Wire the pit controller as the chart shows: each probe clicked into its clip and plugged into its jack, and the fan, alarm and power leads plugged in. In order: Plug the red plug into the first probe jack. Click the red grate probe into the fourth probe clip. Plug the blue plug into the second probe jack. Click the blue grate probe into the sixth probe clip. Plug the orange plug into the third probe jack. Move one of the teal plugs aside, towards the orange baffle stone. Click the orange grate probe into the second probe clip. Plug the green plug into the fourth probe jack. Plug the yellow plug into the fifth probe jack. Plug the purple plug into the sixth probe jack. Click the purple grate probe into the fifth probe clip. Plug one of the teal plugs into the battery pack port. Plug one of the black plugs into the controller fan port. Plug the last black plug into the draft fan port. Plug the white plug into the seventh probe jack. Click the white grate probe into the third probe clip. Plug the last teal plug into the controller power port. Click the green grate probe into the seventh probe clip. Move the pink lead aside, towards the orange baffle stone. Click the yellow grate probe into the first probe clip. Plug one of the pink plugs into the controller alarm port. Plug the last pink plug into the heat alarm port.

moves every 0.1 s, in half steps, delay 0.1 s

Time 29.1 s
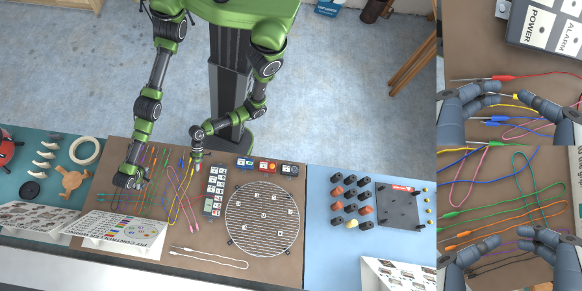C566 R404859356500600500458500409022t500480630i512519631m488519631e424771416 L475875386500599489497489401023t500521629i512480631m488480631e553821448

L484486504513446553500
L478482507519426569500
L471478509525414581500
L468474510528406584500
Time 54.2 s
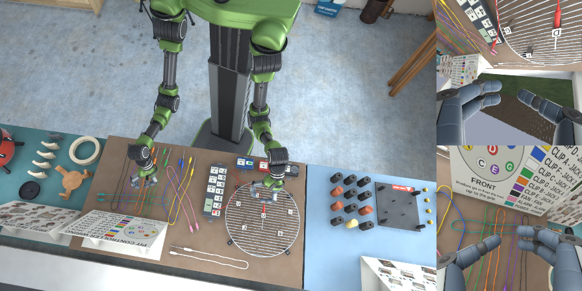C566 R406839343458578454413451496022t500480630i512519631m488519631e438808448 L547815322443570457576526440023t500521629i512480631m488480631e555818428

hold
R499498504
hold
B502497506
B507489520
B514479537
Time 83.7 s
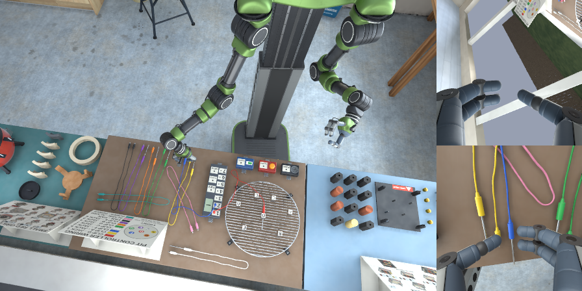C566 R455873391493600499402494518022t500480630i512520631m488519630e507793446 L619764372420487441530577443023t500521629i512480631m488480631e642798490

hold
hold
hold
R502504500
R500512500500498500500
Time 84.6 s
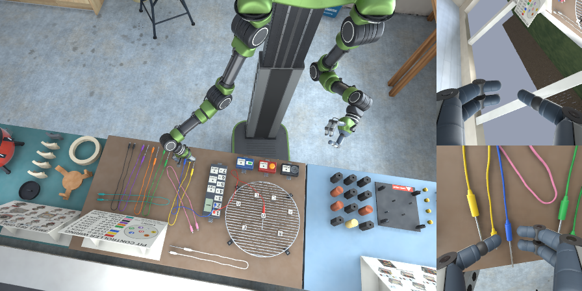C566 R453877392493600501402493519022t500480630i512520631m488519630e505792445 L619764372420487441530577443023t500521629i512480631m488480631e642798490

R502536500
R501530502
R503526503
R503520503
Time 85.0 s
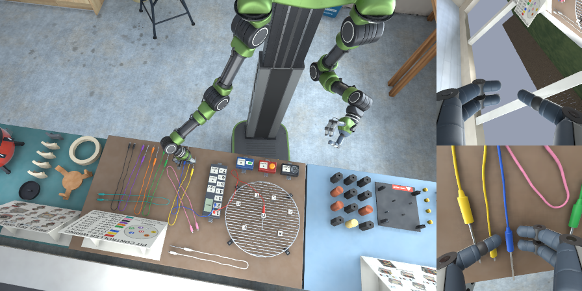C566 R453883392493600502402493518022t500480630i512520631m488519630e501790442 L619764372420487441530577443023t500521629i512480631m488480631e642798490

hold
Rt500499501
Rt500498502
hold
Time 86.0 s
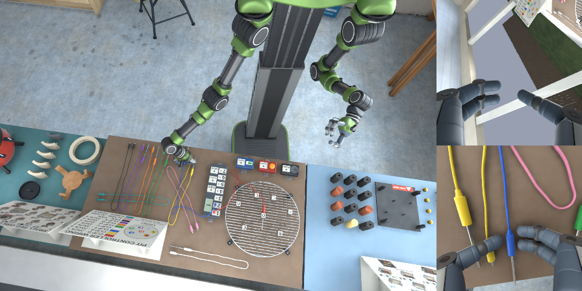C566 R454885392494600501402494518021t500481628i512520631m488519630e500789441 L619764372420487441530577443023t500521629i512480631m488480631e642798490

R501514504i500495500
Rt500503502i500495500m500495500
Rt500503502i500495500m500495500
Ri500495500m500495500
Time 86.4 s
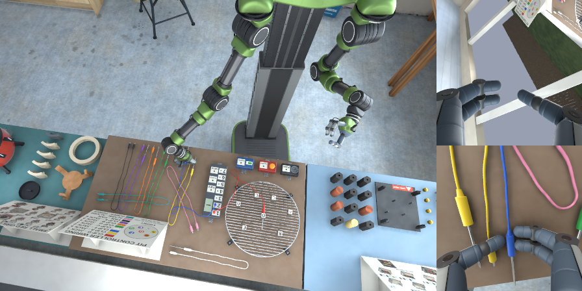C566 R454886392494600501402494518013t500485627i512515631m488515630e500789441 L620764372420487441530577443023t500521629i512480631m488480631e642798490

Rt500497502i500495500m500501500
Ri500495500m500501500
Rt500500501i500499499m500498499
Rt500506498i500496497m500493497
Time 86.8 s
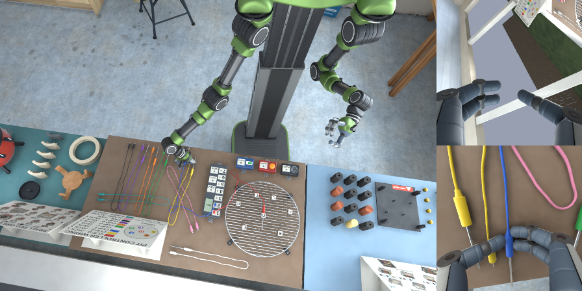C566 R454886392493600501402493518008t500486627i512509631m488513631e500789441 L619764372420487441530577443023t500521629i512480631m488480631e642798490

R503510505t500511495i500494496m500490495
Rt500511495i500492495m500490495
hold
hold
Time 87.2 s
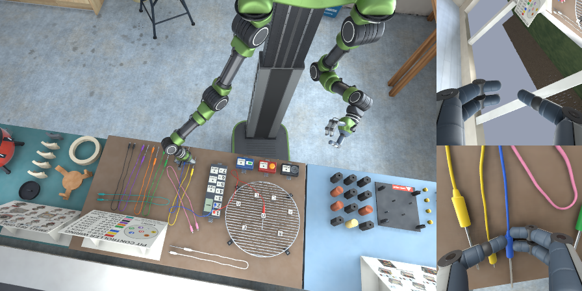C566 R453886392493600501402493518004t500489626i512509629m488511629e500789441 L619764372420487441530577443023t500521629i512480631m488480631e642798490

R503482503
R504456501500496502500
R507428489495472511500
R514410477490446522500
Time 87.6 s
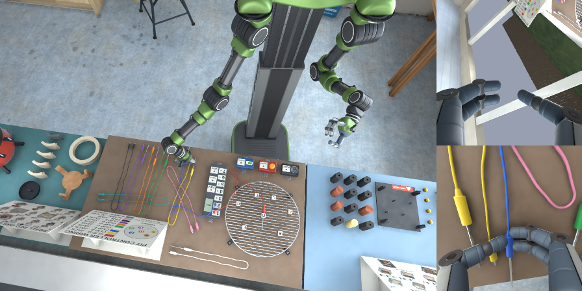C566 R454885392493600502402493518003t500489626i512509629m488511630e502790442 L619764372420487441530577443023t500521629i512480631m488480631e642798490

R525406465486418531500
R533408459484400537500
R537410454486390540500
R539410452488386540500
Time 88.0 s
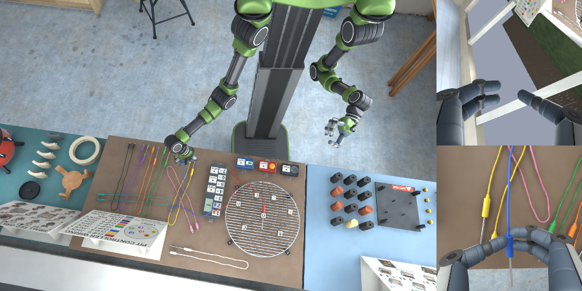C566 R455872388482598492402481489003t500489626i512509630m488511630e512795447 L619764372420487441530576443023t500521629i512480631m488480631e642798490

R542408451492386539500
R543406453494386538500
R545406454499388537500
R544408456503394536500
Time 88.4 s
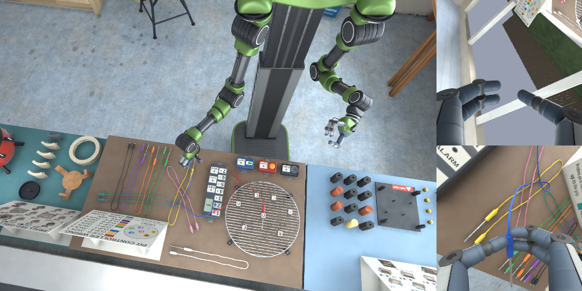C566 R461857379473591470434460437003t500489626i512509630m488511630e522798451 L619764372420487441530577443023t500521629i512480631m488480631e642798490

R538422464507412531500
R529442474507436522500
R516466486505462514500
hold
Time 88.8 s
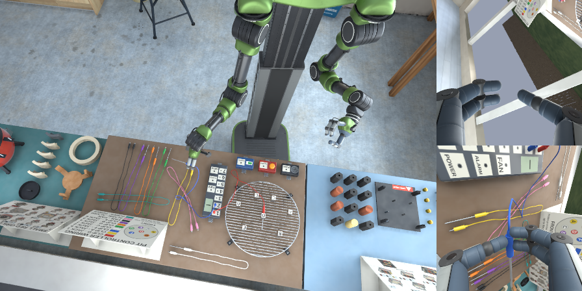C566 R468843372477587457485453413003t500489626i512509630m488511630e526799452 L619764372420487441530577443023t500521629i512480631m488480631e642798490

hold
hold
hold
B500500501
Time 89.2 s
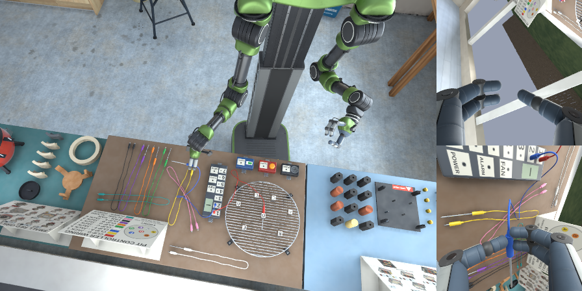C566 R469841370478587455498454411003t500489626i512509630m488511630e526799452 L619764372420487441530577443023t500521629i512480631m488480631e642798490

B500500508
B500500520
B500500535
B500500548
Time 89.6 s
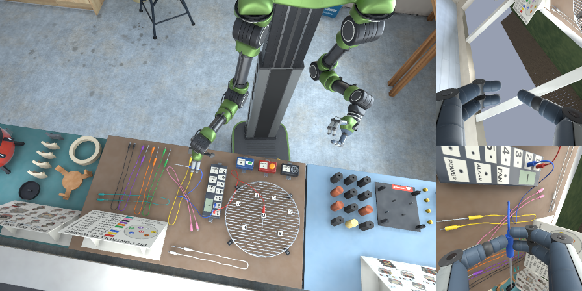C566 R472841367480587455500454411003t500489626i512509630m488511630e527799450 L622764373422487439531577444023t500521629i512480631m488480631e642798491

B500500559
B500500567
B500500572
B500500573
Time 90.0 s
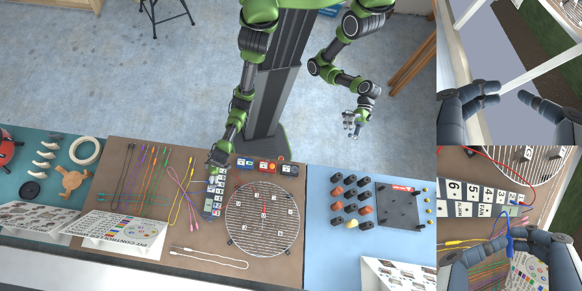C566 R498841346489587452518454413003t500489626i512509630m488511630e534799440 L644764381435487425542577451023t500521629i512480631m488480631e640798500

B500500571
B500500566
B500500558
B500500547
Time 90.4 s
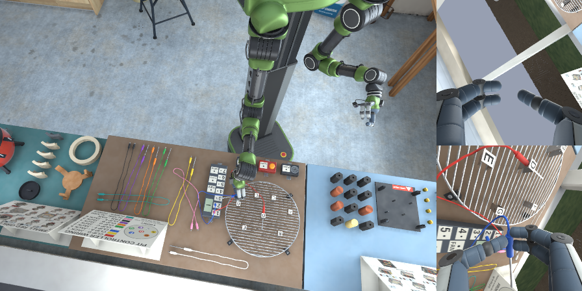C566 R530841329499587450535454419003t500489626i512509630m488511630e546799428 L665764394452487413551577461023t500521629i512480631m488480631e637798509

B500500534
B500500519
hold
hold
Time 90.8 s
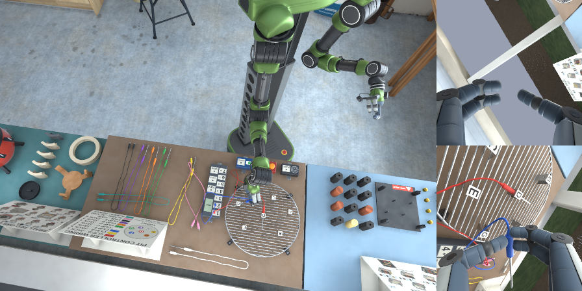C566 R544841325503587450542454422003t500490626i512509630m488511630e552799424 L673764401460487409554577465023t500521629i512480631m488480631e634798514

hold
hold
hold
hold
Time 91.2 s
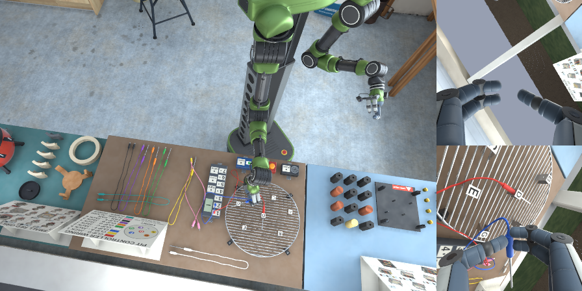C566 R543841325503587450542454422003t500490626i512509630m488511630e552799424 L673764401460487409554577465023t500521629i512480631m488480631e634798514

hold
hold
R500500502 L499502504
R500512502e500514500 L499512504e500514500
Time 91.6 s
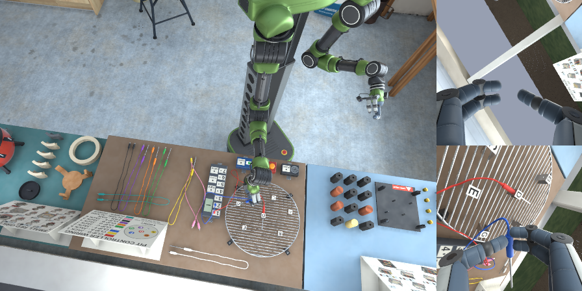C566 R544841325503587450542454422003t500490626i512509630m488511630e552799424 L673764401460487409554577465023t500521629i512480631m488480631e634798514

R500528502e500530500 L500530502e500532498
R500546502e500546500 L500546502e500546498
R500554502e500554500 L501554502e500554500
R501550502e500554500 L501550502e502556499
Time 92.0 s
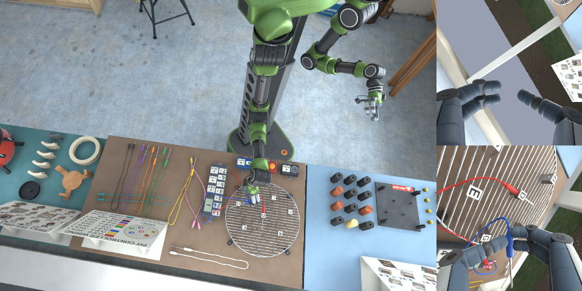C566 R543846325503587450542454422003t500490626i512509630m488511630e552802424 L673769401460487409554577465023t500521629i512480631m488480631e634801514

R501538502e500544500 L501538504e502544499
L499520504
R500506502
hold
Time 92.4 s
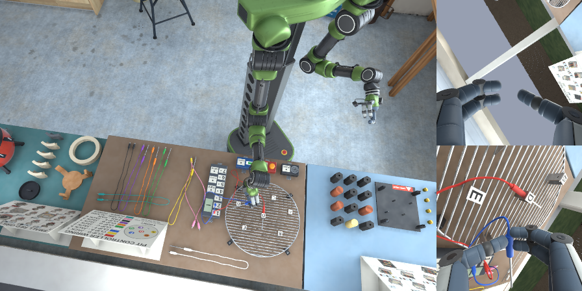C566 R544852325503587450542454422003t500490626i512509630m488511630e552810424 L673775401460487409554577465023t500521629i512480631m488480631e634809514

hold
R498496475501482511500
R496494450502462525500
R491492438509434544500
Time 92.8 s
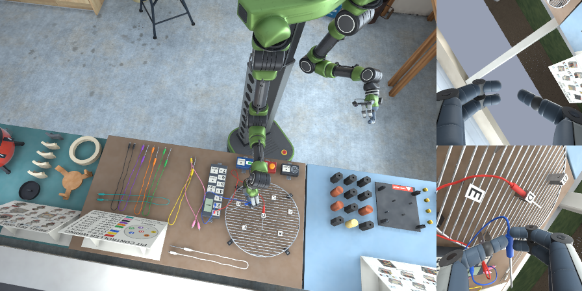C566 R543852324503587451544454423003t500490626i512509630m488511630e552810423 L673775401460487409554577465023t500521629i512480631m488480631e634809514

R487496453520414559500
R486510498542404562500
R488528546561404561500
R493552575579412547500
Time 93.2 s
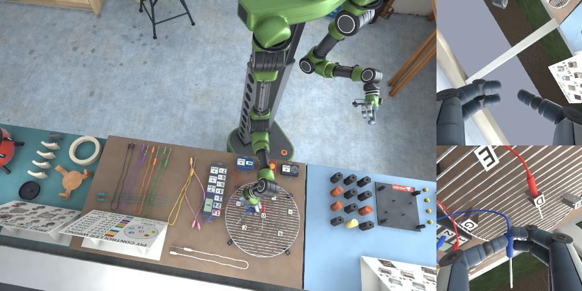C566 R542852317497593463586484451003t500490626i512509630m488511630e554808415 L673775400460487409554577465023t500521629i512480631m488480631e634809514

R500570579588426535500
R502574556569452522500
R502566532542474513500
R501544513
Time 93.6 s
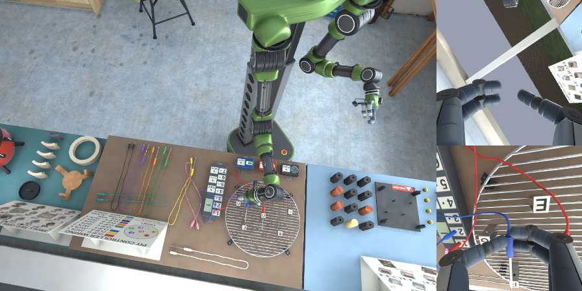C566 R541863328485599501598515488003t500490626i512509630m488511630e557806412 L673775401460487409554577465023t500521629i512480631m488480631e634809514

hold
hold
hold
hold
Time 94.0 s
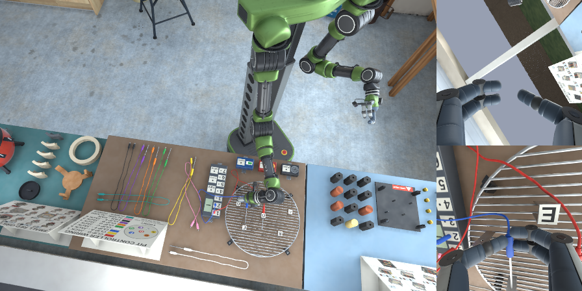C566 R541868329483598505598518491003t500490626i512509630m488511630e557806410 L673775401460487409554577465023t500521629i512480631m488480631e634809514

hold
hold
hold
R499496496498502500500
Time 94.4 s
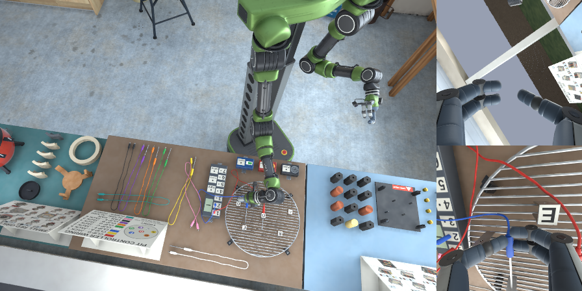C566 R541868329483598505598517491003t500490626i512509630m488511630e557806410 L673775401460487409554577465023t500521629i512480631m488480631e634809514

R498494491498504500500
R497494487
R497496487
R497498489
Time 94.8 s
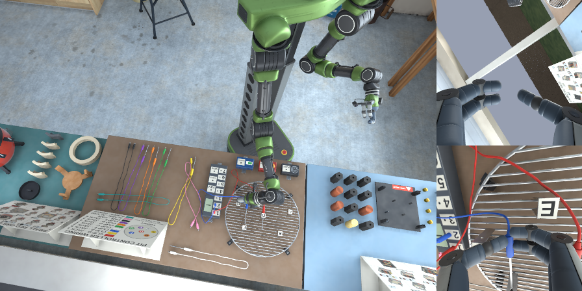C566 R541867328483598505598517489003t500490626i512509630m488511630e557805409 L673775401460487409554577465023t500521629i512480631m488480631e634809514

R498500491
R498500493
R499500496
R499500496
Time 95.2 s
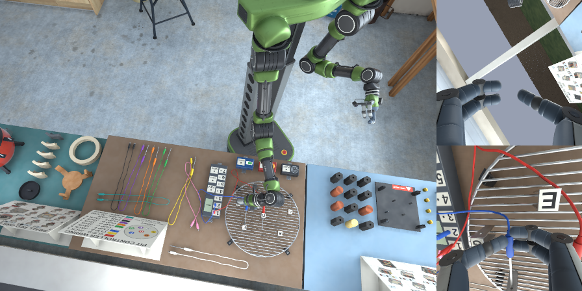C566 R540867326483598505598517489003t500490626i512509630m488511630e557804407 L673775401460487409554577465023t500521629i512480631m488480631e634809514

R499498496
hold
hold
hold
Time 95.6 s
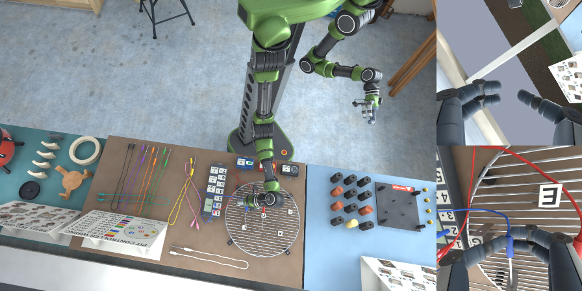C566 R540867325483598505598517489003t500490626i512509630m488511630e557804406 L673775401460487409554577465023t500521629i512480631m488480631e634809514

hold
R500498500
R499498498
R498498493
R498498491
R499498489
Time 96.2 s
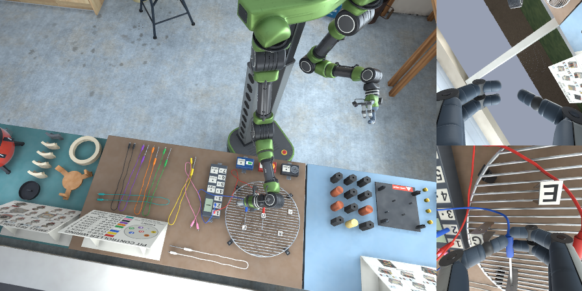C566 R540867324483598505598517489003t500490626i512509630m488511630e557804405 L673775401460487409554577465023t500521629i512480631m488480631e634809514

R497498487
R497498487
R497498487
R497498487
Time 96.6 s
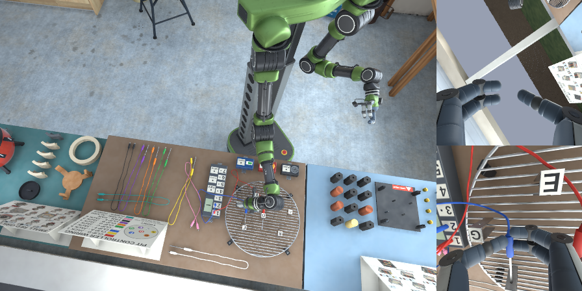C566 R540867322483598505598517489003t500490626i512509630m488511630e557802402 L673775401460487409554577465023t500521629i512480631m488480631e634809514

R497498487
R497498487
R497498489
R497496487
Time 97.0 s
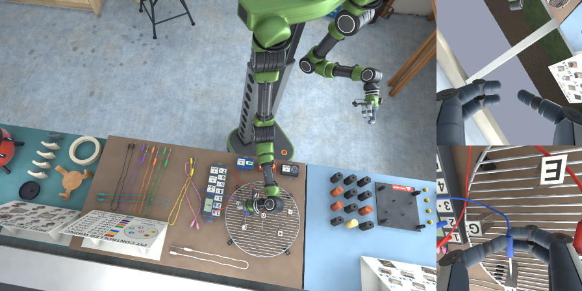C566 R539867319483598505598517489003t500490626i512509630m488511630e558801400 L673775401460487409554577465023t500521629i512480631m488480631e634809514

R499496487
R499496487
R497498487
R498498485
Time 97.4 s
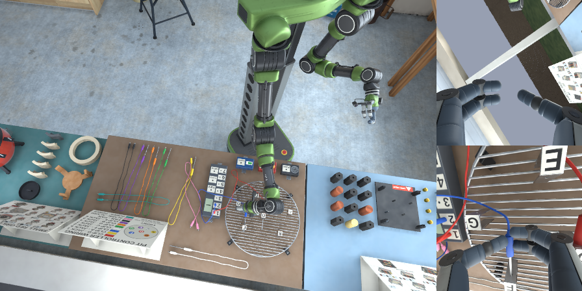C566 R539867317483598505598517489003t500490626i512509630m488511631e558800397 L673775401460487409554577465023t500521629i512480631m488480631e634809514

R496498483
R498498485
R496496483
R497496481
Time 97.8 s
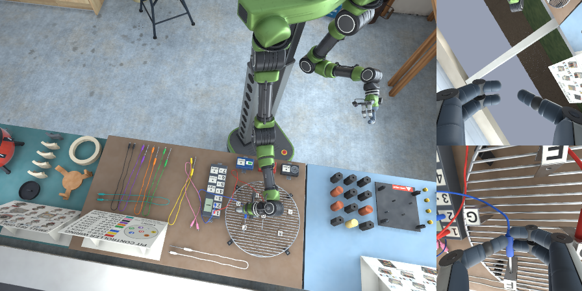C566 R539867315483598505598517489003t500490626i512509630m488511631e558798395 L673775401460487409554577465023t500521629i512480631m488480631e634809514

R497496479
R497498481
R496498483
R496496483
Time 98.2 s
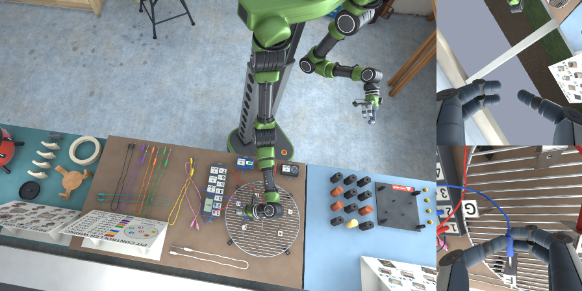C566 R538867313483598505598517489003t500490626i512509630m488511631e558796392 L673775401460487409554577465023t500521629i512480631m488480631e634809514

R498496483
R498496483
R498498483
R496498483
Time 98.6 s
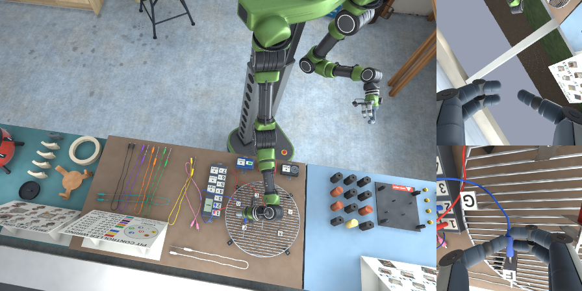C566 R538867310483598505598517489003t500490626i512509630m488511631e558795389 L673775401460487409554577465023t500521629i512480631m488480631e634809514

R496498483
R496496483
R499494481
R499494481
